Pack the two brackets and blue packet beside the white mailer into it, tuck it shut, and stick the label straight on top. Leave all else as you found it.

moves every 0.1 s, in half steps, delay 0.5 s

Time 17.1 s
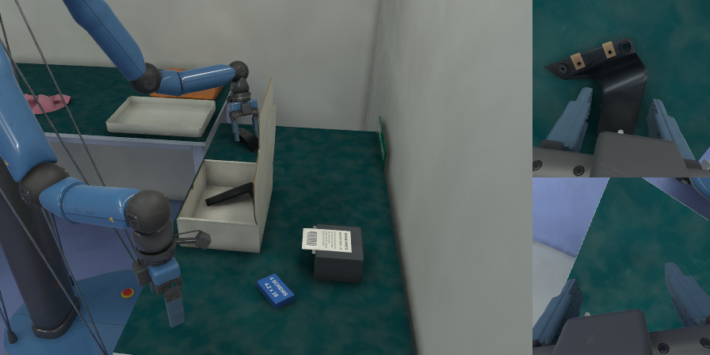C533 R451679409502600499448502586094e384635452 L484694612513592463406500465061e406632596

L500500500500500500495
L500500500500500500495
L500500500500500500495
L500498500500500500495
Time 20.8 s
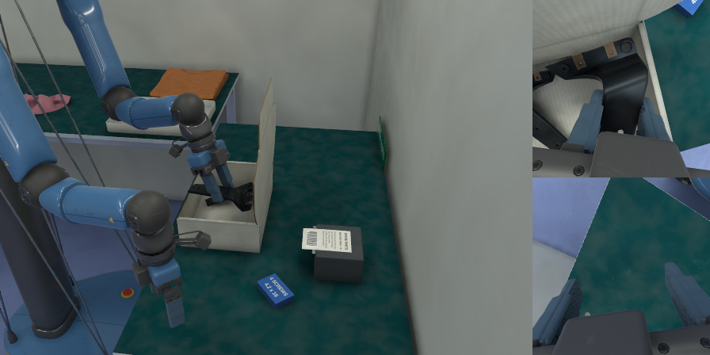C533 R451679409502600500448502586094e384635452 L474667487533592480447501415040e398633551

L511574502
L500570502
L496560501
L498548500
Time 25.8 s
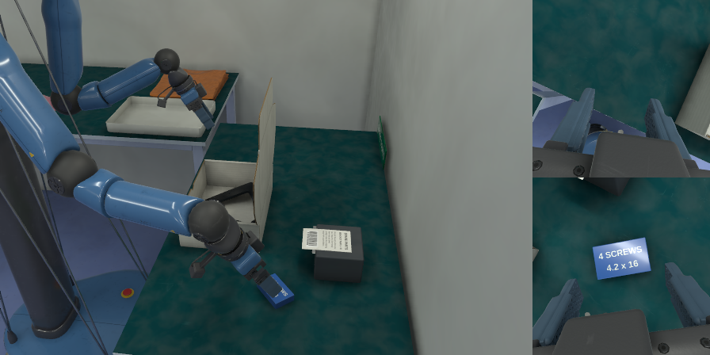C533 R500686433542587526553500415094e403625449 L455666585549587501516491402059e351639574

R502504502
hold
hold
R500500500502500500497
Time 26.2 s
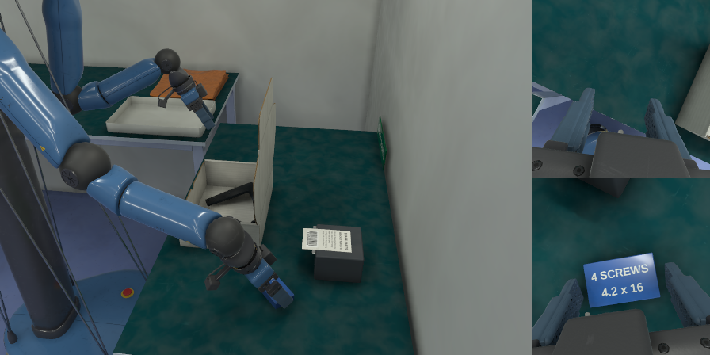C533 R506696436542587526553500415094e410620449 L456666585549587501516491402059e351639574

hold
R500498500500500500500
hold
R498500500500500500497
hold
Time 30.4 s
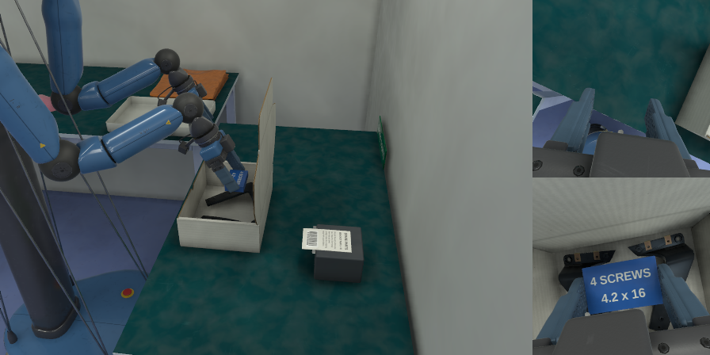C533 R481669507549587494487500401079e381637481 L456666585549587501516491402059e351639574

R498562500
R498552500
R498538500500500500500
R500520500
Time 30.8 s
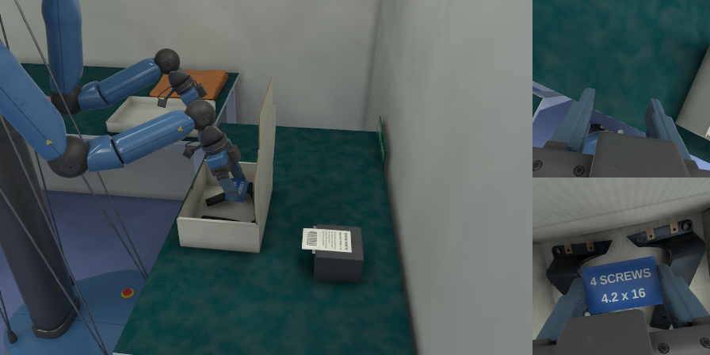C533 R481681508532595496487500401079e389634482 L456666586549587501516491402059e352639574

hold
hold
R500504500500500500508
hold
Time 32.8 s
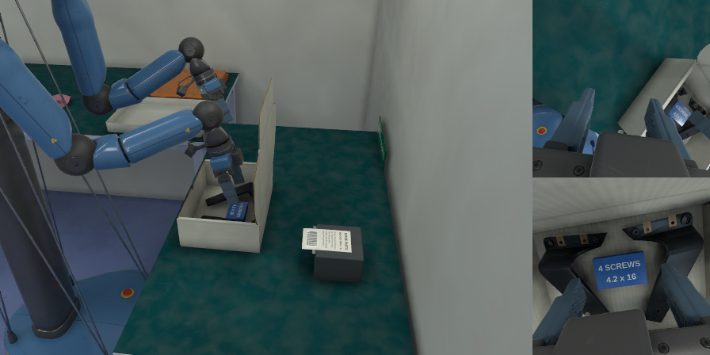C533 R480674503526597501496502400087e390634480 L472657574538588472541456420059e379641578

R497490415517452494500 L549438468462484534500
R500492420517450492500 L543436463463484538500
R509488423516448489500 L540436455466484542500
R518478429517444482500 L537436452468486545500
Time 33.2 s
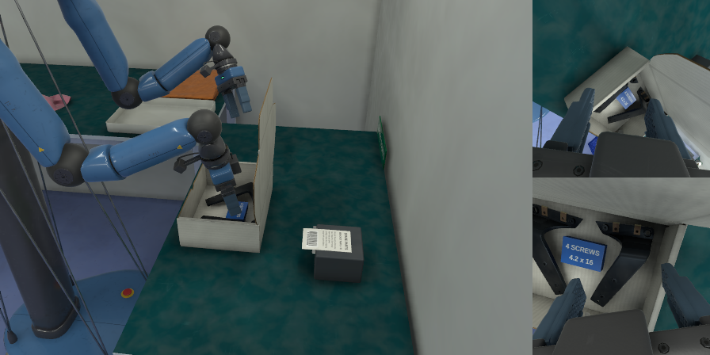C533 R478669480518596523535515408087e391634469 L485646566527581448563444445059e400636583

R530466437516442476500 L535436450469486549500
R542454447516440470500 L533436450472486553500
R552440455515438464500 L532436449474488554500
R554436463512444461500 L529442451478492551500
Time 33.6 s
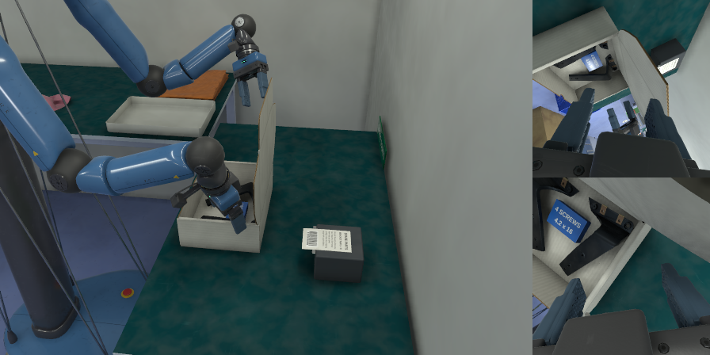C533 R479666462512590541568523431087e397631459 L495632557512569429583454469059e417627586

R534460479507466474500 L516464470486494531500
hold
L496496501
R496498503500500500500 L496498503500500500500
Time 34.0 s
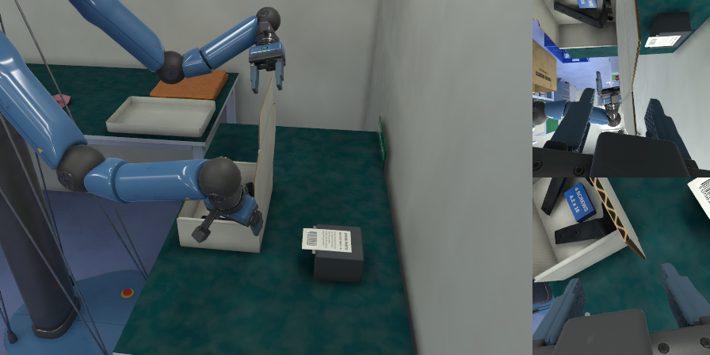C533 R488656450508582557595510472087e410620447 L502618546494554416598487485059e432616585

hold
hold
hold
hold
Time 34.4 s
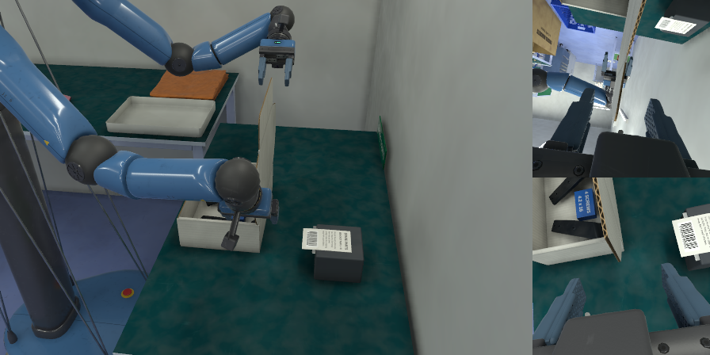C533 R492651447508579561599500487087e415614443 L505613542489547412599500488059e436613584

R504498520500500500495 L498498472500502498495
R508498539 L499498445
R509500543 L497500444
R507500535 L495500454500500500495
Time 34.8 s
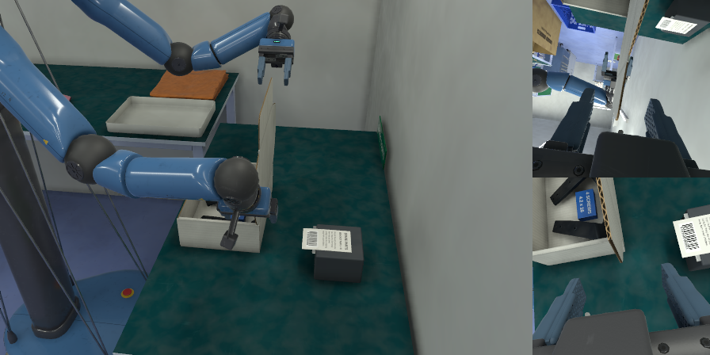C533 R492651447508579561599500487087e415614443 L505614542489547413599500488059e436612585

R505498534500502500495 L494500458
R502498532 L494498462500500500495
R502500520500500500495 L496498478
L498500492498500500495
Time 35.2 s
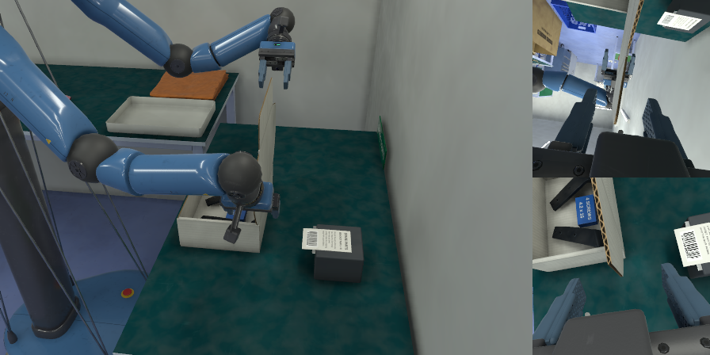C533 R494651453508579561599500487082e415615447 L504613533489547413599499487054e436613580

R500498500500500500495 L500500500
L500500500500500500495
R498500500500500500495
hold
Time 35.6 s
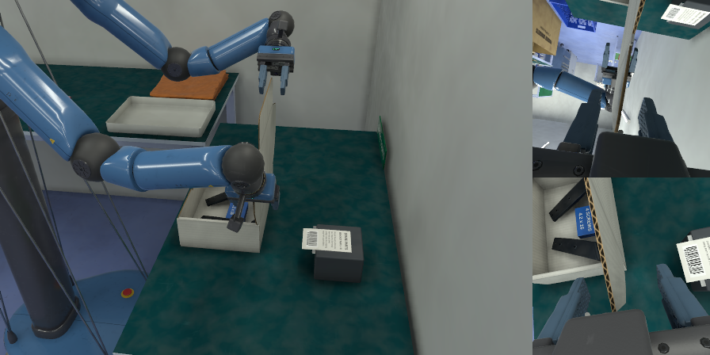C533 R495651460508579561599500487072e415617450 L503613525488547413599500487044e435614577

R500500500500500500495
R500498500
R500498500500500498495 L500498502500500500495
hold
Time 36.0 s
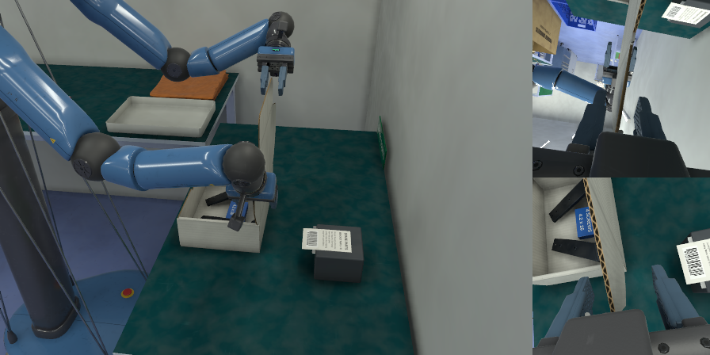C533 R495651460508579561599500487062e415617450 L503614525488547412599500487034e435614577

R498500498500500500495 L498500500500500500495
hold
R500500500500500500495 L498500500500500500495
L500498500
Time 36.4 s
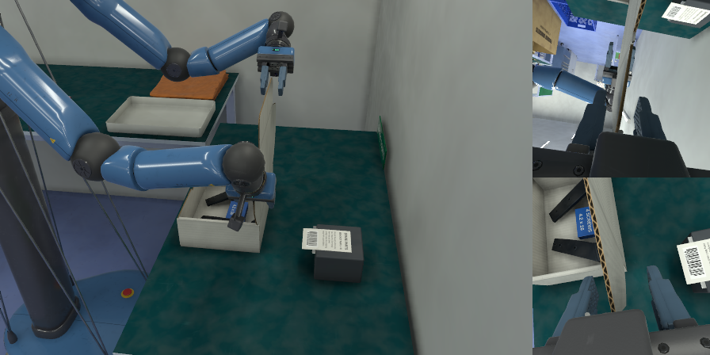C533 R495651460508579561599500487052e415617450 L503613525488547412599500487029e435614577

R500498500500500500495 L500498500500500500495
hold
R500498500500500500495 L500500500500500500496
hold
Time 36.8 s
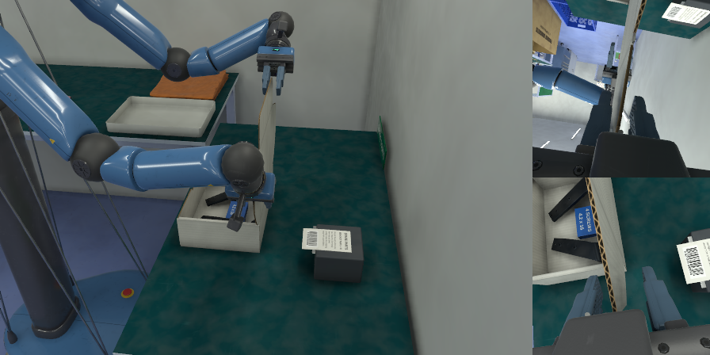C533 R495651459508579561599500487042e415617450 L503614525488547412599500487019e435614577

R498500500500500500495 L498500500500500500497
hold
R500500500500500500495
L500500500
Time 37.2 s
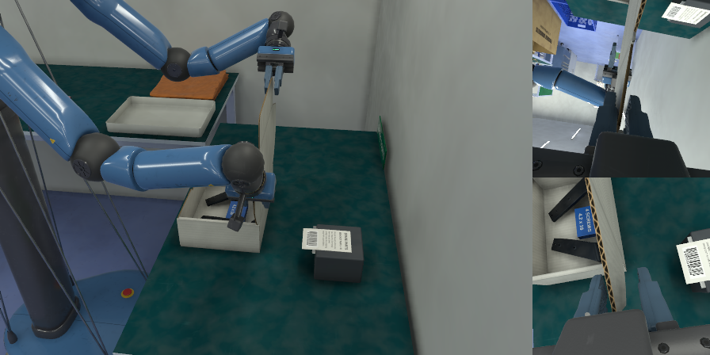C533 R495651459508579561599500487032e415617450 L503613525488547412599500487009e435614577

R500498500500500500495 L500500500500500500497
hold
R500500500500500500495
hold
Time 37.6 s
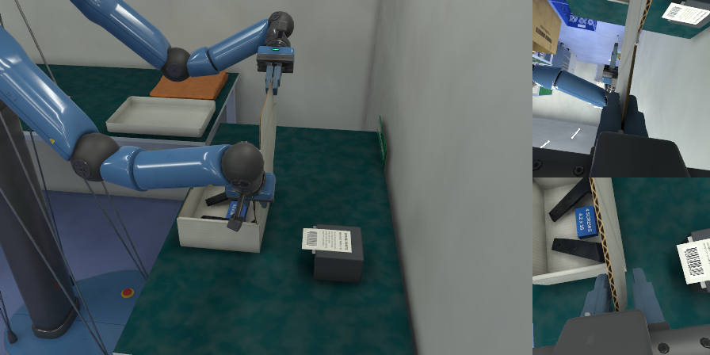C533 R495651459508579561599500487022e415617450 L503613525488547412599500487007e435614577

R500500500500500500497
hold
R498500500500500500497
hold
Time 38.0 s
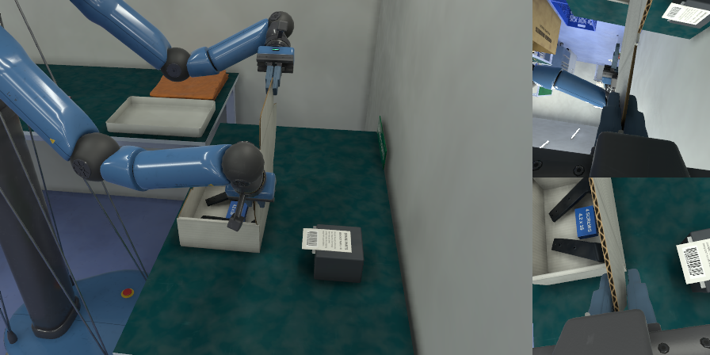C533 R495651459508579561599500487012e415617450 L503613525489547412599500487006e435614577

L498500500499500494500
L492500502499500484500
L488500500496500472500
L482502502494500462500
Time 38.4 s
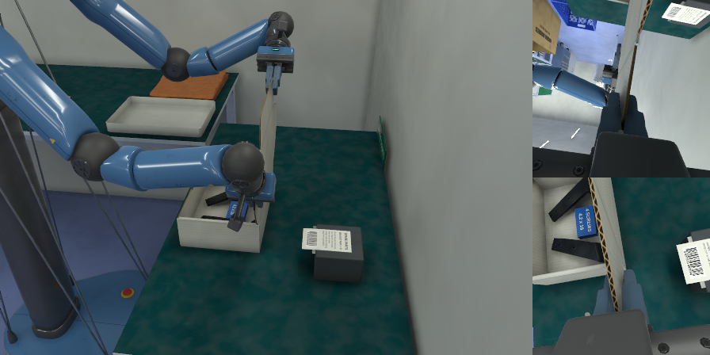C533 R495651459508579561599500487007e415617450 L503613525489547412599500487006e435614577

L478504502495502454500
L476508503494502448500
L478510502493500444500
L478514502493500444500
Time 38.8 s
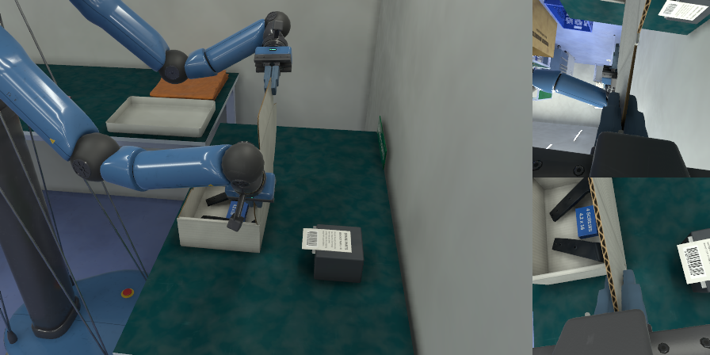C533 R494651459508579561599500487007e415617450 L502614525494547412598488487006e432617577

L480516502493502444500
L480520502492502442500
L482522502492500440500
L484524501492500440500
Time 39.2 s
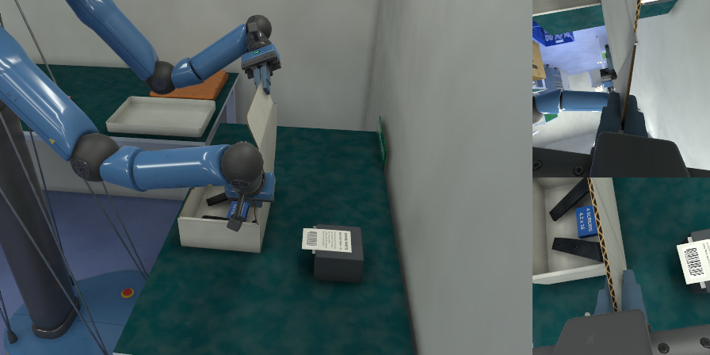C533 R494651460509579561599499487007e415617450 L497615526511541410587453489007e419627578

L488526500492502442500
L490528500492502442500
L492528500492500442500
L496528501492500442500
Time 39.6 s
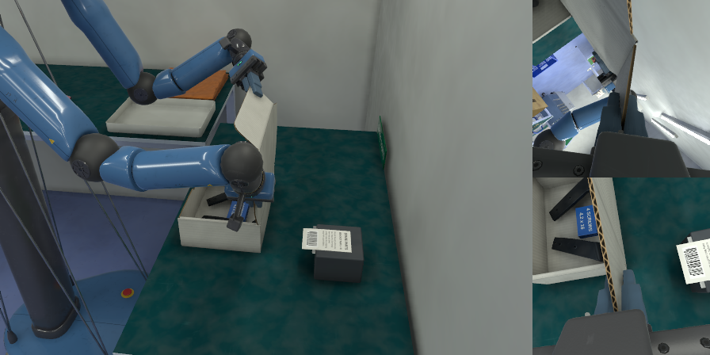C533 R494651459509579561599499487007e415617450 L493619527526528408559419492007e404635578

L498528500492500442500
L502528500493500444500
L504526499494500448500
L506526499494500450500
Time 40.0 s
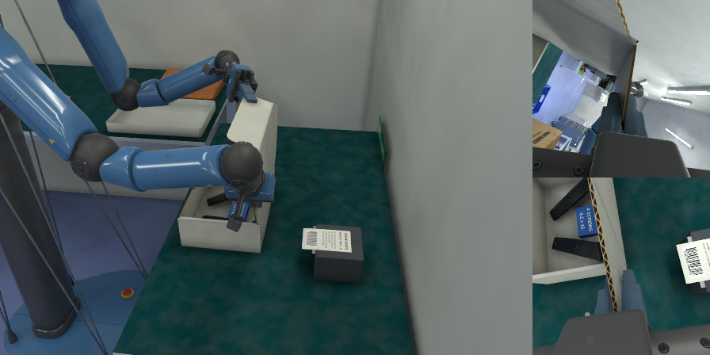C533 R494651459509579561599499487007e415617450 L490624527534508406518402498006e392638578

L508522498495500454500
R500498502 L508518498496500462500
L506512499497500474500
L502506500
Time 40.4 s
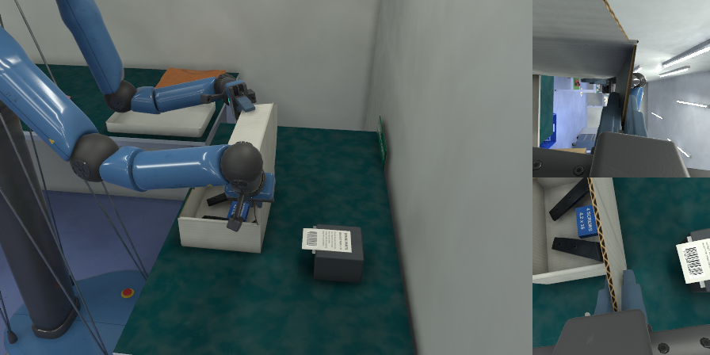C533 R494651459509579561599499487007e415617450 L490630527534488407475403504006e391639578

L498498500502502510500
L492488500505502534500
L490480500506500550500
L490476500508502560500
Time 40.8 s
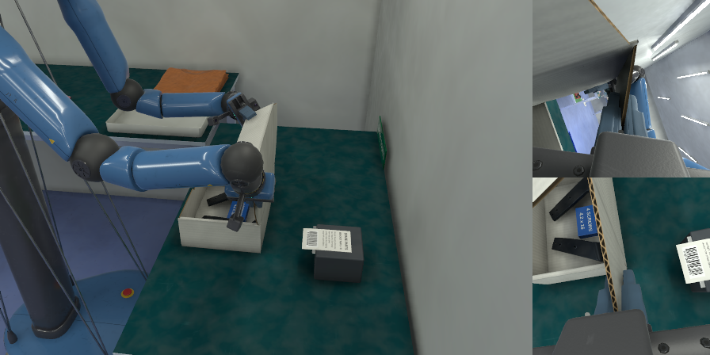C533 R495651459509579561599499487007e415617450 L492634527528475407448415507006e396638578

L494472499509502564500
L498472498509502564500
L500472500508502560500
L504474499508500558500
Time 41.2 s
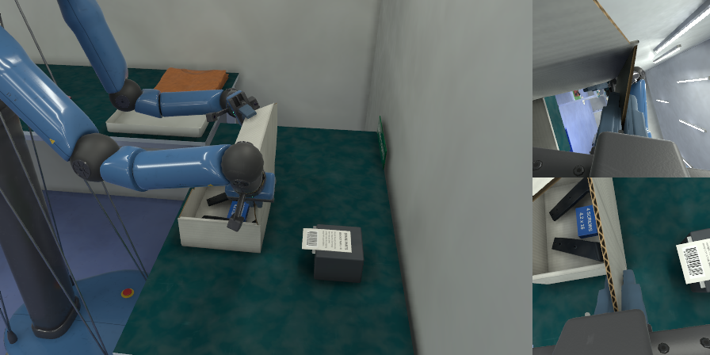C533 R495651459509579561599499487007e415617450 L491631527533484407467406504006e392639578

L504480499505500544500
L502490500502502520500
hold
R500500500 L500500498498500500500
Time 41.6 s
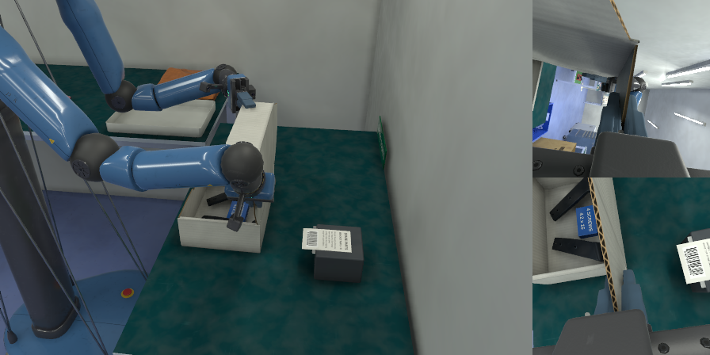C533 R494651459508579561599500487007e415617450 L490625527535507406514401498007e392639578

hold
hold
L500500500500502500528
hold
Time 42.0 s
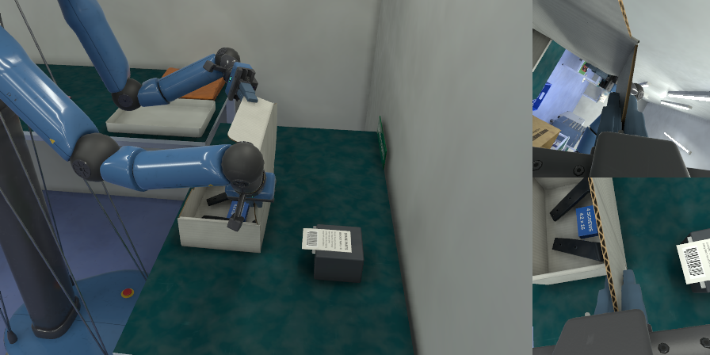C533 R495651459508579561599500487007e415617450 L491622527532516407533406495006e396638578

hold
hold
hold
hold
L500498512
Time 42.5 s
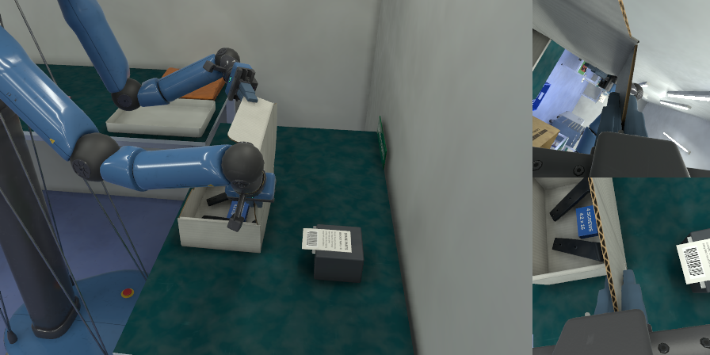C533 R495651459508579561599500487007e415617450 L491622527533516407533406495006e396638578

L504498540
L506502560503502495500
L507506564508508488500
L508516558517518472500
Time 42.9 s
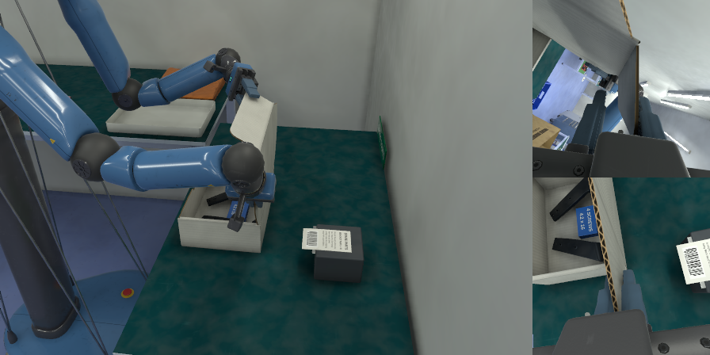C533 R495651459508579561599500487007e415617450 L491622527532516407533406495034e396638578

L507528545530534447500
L511536543537546429500
L515540552540552425500
L521542563542552424500
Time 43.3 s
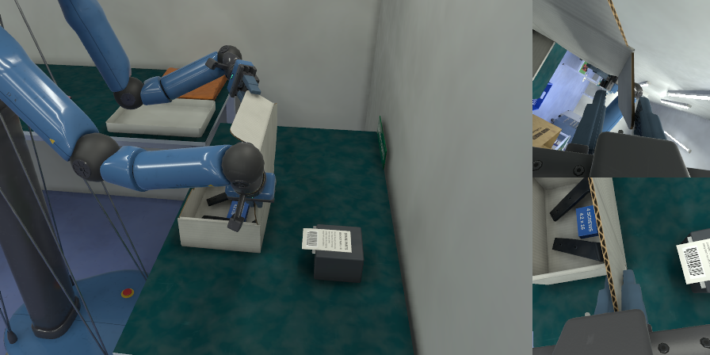C533 R495651459508579561599500487007e415617450 L492623536531517406531405493035e399637581

L526542566544552426500
L530544557544554426500
L531544534542558426500
L532546516539562431500
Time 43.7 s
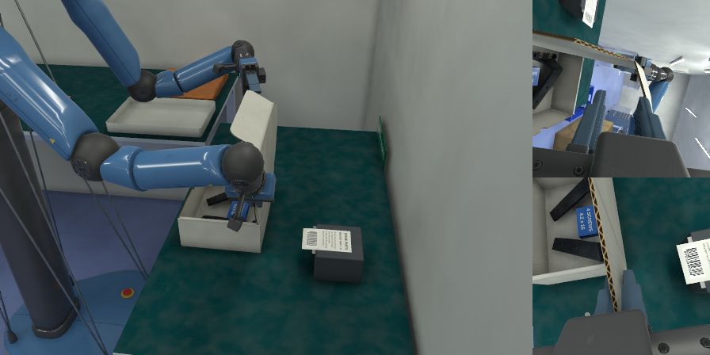C533 R495651459508579561599500487007e415617450 L494630547514528405484406470034e412630587

L532546506536566436500
L527542491531564443500
L518534470526554456500
L509522455517538472500
